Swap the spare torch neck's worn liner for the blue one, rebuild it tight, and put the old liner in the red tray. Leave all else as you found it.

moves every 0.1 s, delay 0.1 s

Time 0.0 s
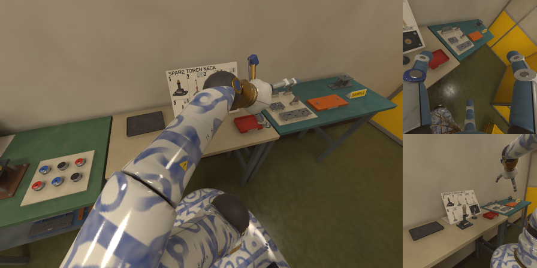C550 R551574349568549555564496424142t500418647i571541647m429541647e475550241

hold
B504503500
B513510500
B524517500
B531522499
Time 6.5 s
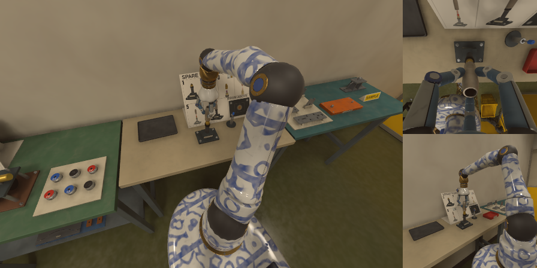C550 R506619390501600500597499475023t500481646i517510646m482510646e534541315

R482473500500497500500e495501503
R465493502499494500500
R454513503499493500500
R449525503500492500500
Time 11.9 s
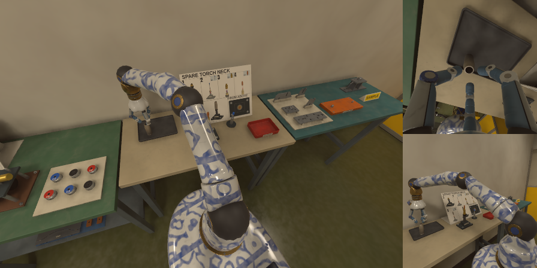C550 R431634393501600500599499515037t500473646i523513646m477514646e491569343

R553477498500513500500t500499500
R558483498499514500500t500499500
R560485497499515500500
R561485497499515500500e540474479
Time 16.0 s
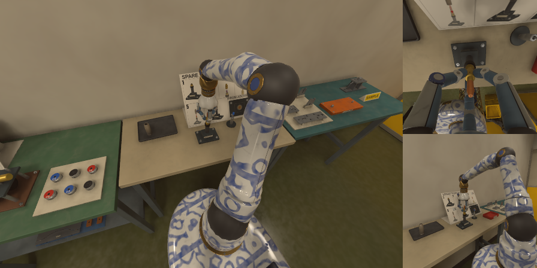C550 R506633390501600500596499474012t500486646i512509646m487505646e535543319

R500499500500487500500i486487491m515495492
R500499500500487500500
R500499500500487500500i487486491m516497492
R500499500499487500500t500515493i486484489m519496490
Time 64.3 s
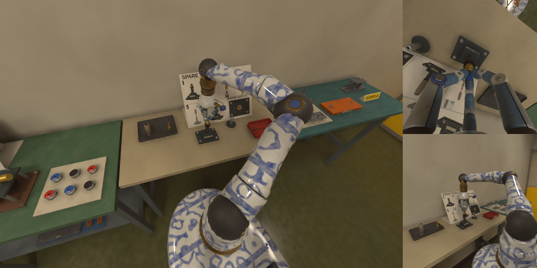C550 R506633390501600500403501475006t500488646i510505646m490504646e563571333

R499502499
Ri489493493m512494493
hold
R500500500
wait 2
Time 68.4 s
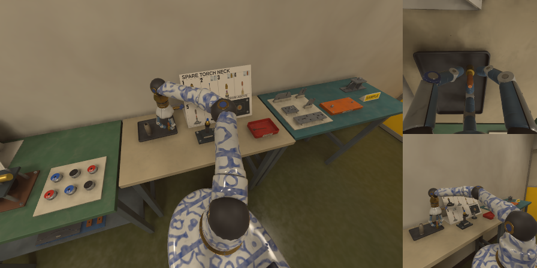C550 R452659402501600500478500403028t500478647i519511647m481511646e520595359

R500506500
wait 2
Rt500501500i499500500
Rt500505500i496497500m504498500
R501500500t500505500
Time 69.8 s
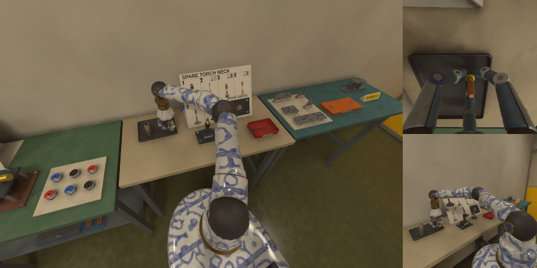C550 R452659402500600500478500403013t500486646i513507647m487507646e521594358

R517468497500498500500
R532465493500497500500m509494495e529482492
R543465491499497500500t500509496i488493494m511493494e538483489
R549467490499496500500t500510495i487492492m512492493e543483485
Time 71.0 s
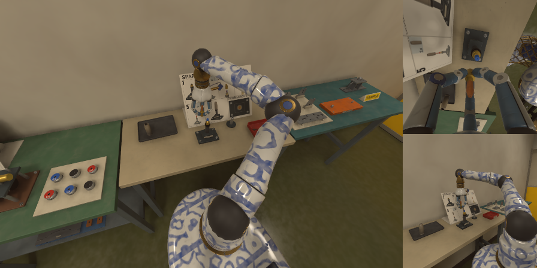C550 R504622390500600501493501400012t500486646i513507646m488507646e563574335

R504511500
hold
Rt500510495i487493493m511493494
Rt500508496i490494494m508494495
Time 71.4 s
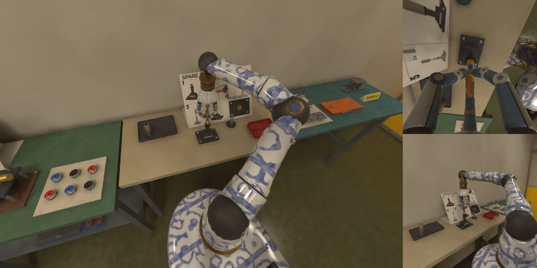C550 R506625390501600500494500400012t500486646i513507646m488507646e564574335

R500500500
R501502500
R502504500i490494495m509495495
R502505500
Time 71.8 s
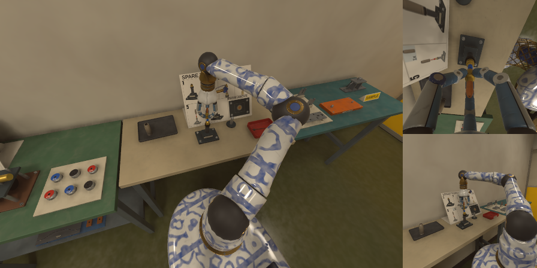C550 R506626390501600500494500400013t500486647i512507646m487507646e564575335

R502505500500496500500
R501505500500487500500
R500505500500480500500
R499505500500478500500t500509496i488493494m510493495
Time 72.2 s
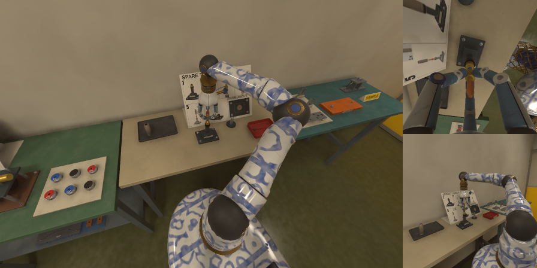C550 R507628390501600500507500400013t500486646i513507647m487508646e565577335

R499505499500478500500t500510495i487492492m512492493e503511504
R500504499500477500500t500511494i485491491m513492492
R500505500499477500500
R500505500499478500500i486492492
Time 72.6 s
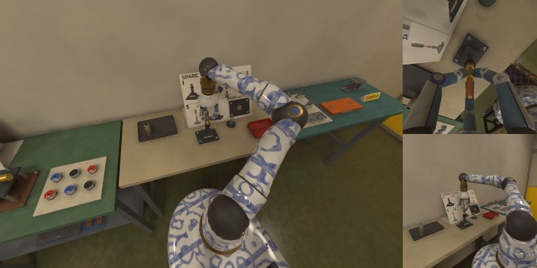C550 R506630390501600501541500409012t500486646i512507646m487507646e566581337

R500505500500481500500t500511495
R500506500500490500500
R500499500500505500500
hold
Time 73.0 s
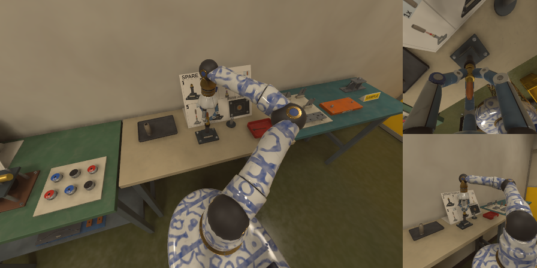C550 R507632390501600500558500419012t500486646i513507646m488507645e566582337

hold
hold
hold
hold
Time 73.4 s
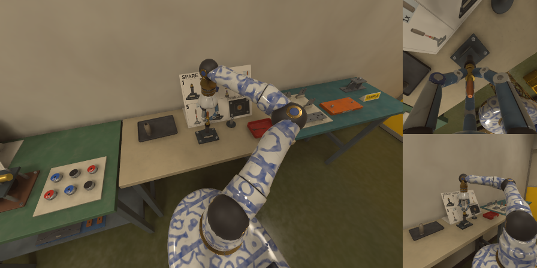C550 R507631390501600500554500416012t500486646i513507647m488507645e566581337

R500500500500499500500
R499502500499496500500
R499504500499494501500
R499504500m512493494
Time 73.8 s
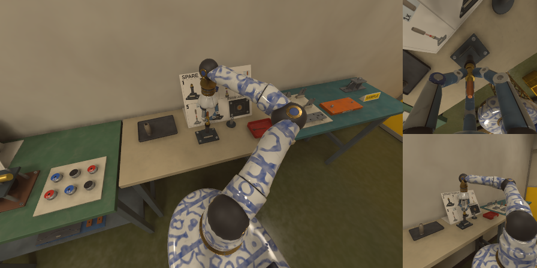C550 R506632390501600500557499418012t500486646i513507647m488507645e566582337

R499503499500499500500
hold
R500500500
hold
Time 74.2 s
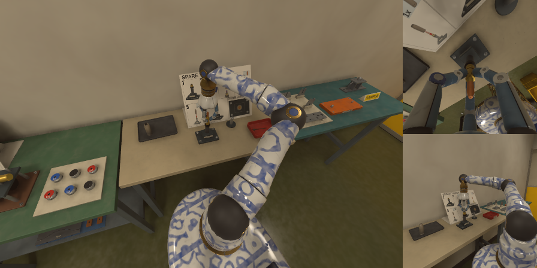C550 R506632390500600500559500419012t500486646i513507647m488507645e566582337

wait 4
R499500499
R499500499500504500500
R500500499500522500500
R500500499500542500500
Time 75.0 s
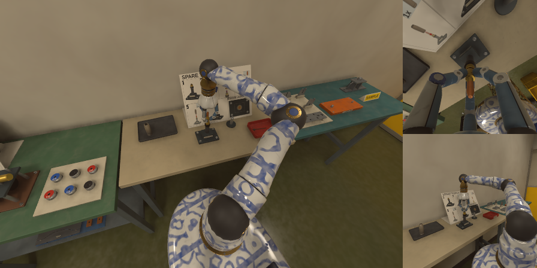C550 R506632390500600500553500415012t500486646i513507647m488507646e566580337

R500500499500551500500i484492491m511492494e497486494
R500500499500553500500
R500500499501553500500e496484493
R500500499501553499500
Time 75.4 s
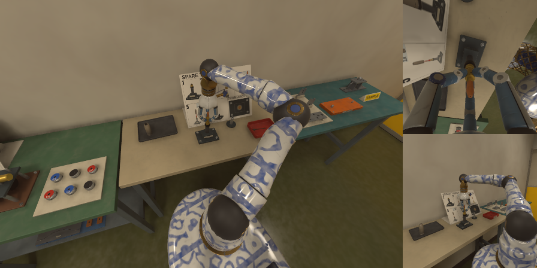C550 R507632390500600500481500402012t500486647i513506646m488507646e564574333

R500500499500553500500e493484493
R500499499500554500500
R500499499500553500500e492483493
R500500499500553500500
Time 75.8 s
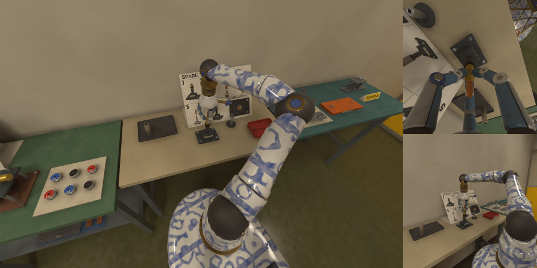C550 R507632390501600500415500447012t500485647i512506646m487507646e561566330

R500499499500552500500
R500499499501553500500e489484492
R500499500501553500500
R500499500500553500500
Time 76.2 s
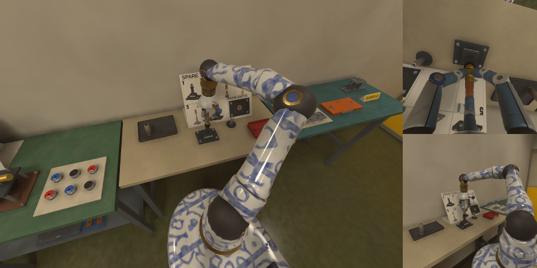C550 R506632390500600500403500524012t500486647i512507646m487507646e556559327

R500499500500553500500e486485493
R500499500501552500500
R501499499501552500500
R501499499500552500500i486492492m513493493e486487493
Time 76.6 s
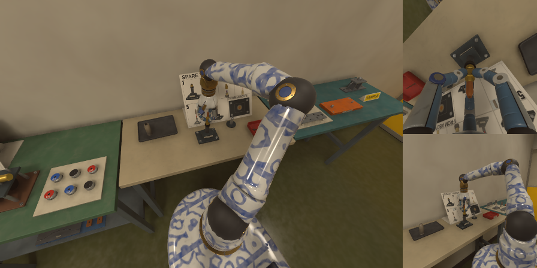C550 R506632390501600500450500587012t500486647i512507646m487507646e549552323

R501499500500552500500
R501499500501553500500
R500499500501552500500e485490493
R500499500501552500500
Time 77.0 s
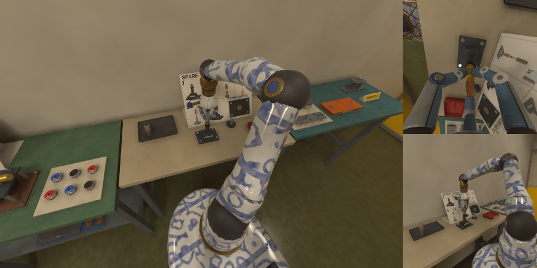C550 R506632390501600500528500596012t500486646i513507647m488508646e542547321

R501498500501553500500e486492495
R501498500501553500500
R501499500501553500500
R500499500501552500500e487494496
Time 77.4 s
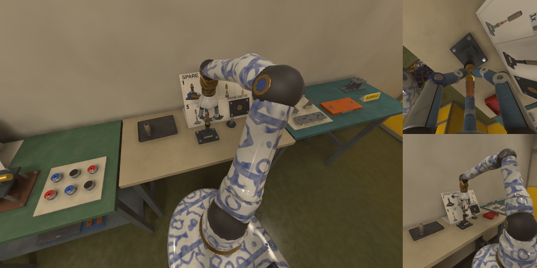C550 R506632390501600500589500546012t500486647i513506647m488507646e535544319

R501498500501552500500
R501498500500553500500
R501499499500553500500e490497497
R501498499501552500500
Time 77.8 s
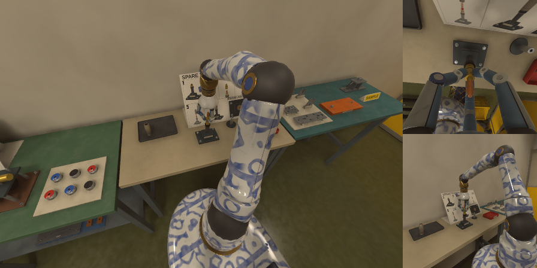C550 R506633390500600499595499468012t500486647i513506647m488507646e531542318

R501498500501552500500
R501499500501549500500
R501498500500531500500
hold
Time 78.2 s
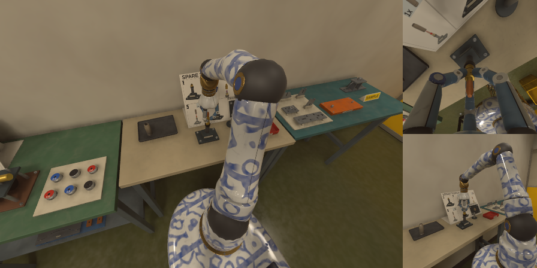C550 R506632390500600500549500413012t500485647i512506647m488507646e526541317

Rt501513494i485494492m512492493
hold
R500499500500500500500
hold
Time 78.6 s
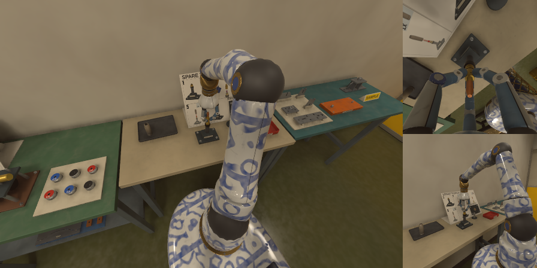C550 R506632390500600499546500411012t500486647i512507647m487507646e526541317

hold
hold
R500499500
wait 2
Rt501512494i486492491m513492492
Rt501511494i487492492m512493493
Rt500505498i493496497m506496497
R501499499t500499500i500501500m500500501
R501498499500496499500i501501500m499500500
R501499499500490499500t500499500i501501500m499501500
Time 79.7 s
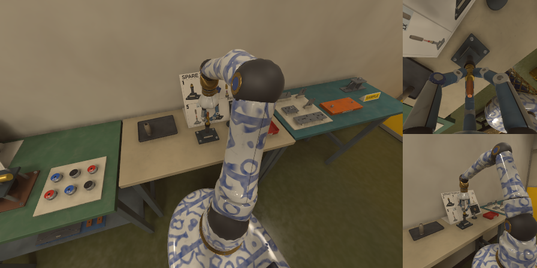C550 R506632390500600499548499412016t500484647i513508647m486507647e526541317

R500500500500477500500t500499499i502501499m499501499
R500500500500460500500t500498499i503502499m497502499
R500500500500450500500t500495499i505503500m495504499e511502501
R500500499499447500500m497503500
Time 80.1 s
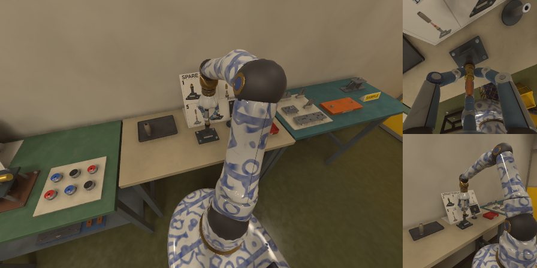C550 R506632390501600500586499449022t500481646i516510646m483509646e529541317

R500500500499447500500
R500500500499448500500i501500500e512504503
R500500500499447500500
R500500500500448500500t500501500
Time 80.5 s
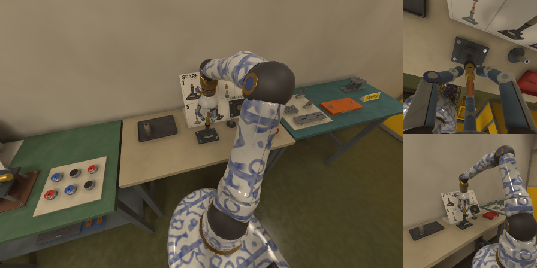C550 R506632390501600500596499527027t500478646i519511647m481511646e533543319

R499500500500447500500e515506503
R500500500499446500500
R501500500499448500500
R500500500499448500500e516509505
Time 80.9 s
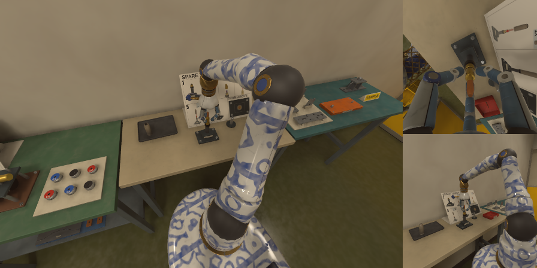C550 R507632390501600500547500589027t500479646i519511647m481511646e539545320

R499500500499447500500
R500500500499447500500
R500500500499448500500e517512507
R500500500499448500500
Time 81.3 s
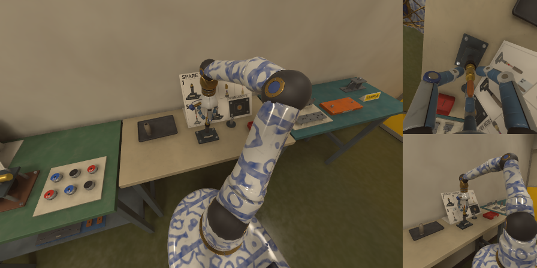C550 R507632390501600500468501595027t500479646i519511647m481511646e547550323

R500501500499447500500e517514507
R499501500500448500500
R500500500500447500500e516516508
R500500500499447500500
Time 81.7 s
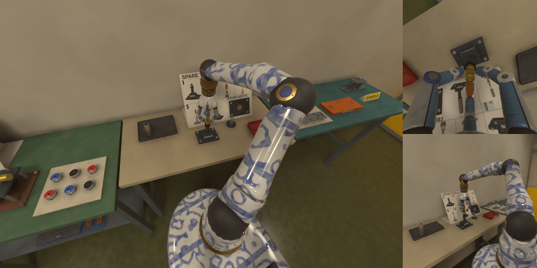C550 R507632390501600500409500542027t500479646i519511647m481511646e554556326

R499501500499447500500
R499501500499448500500e513517509
R500500499499447500500
R500500500500447500500e511518508
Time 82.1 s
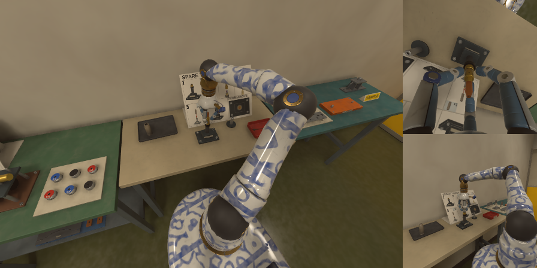C550 R506632390500600499407500464027t500479646i519511647m481511646e560564329

R499500500500447500500
R500501500500448500500
R500501500500447500500e508518508
R500500499499447500500
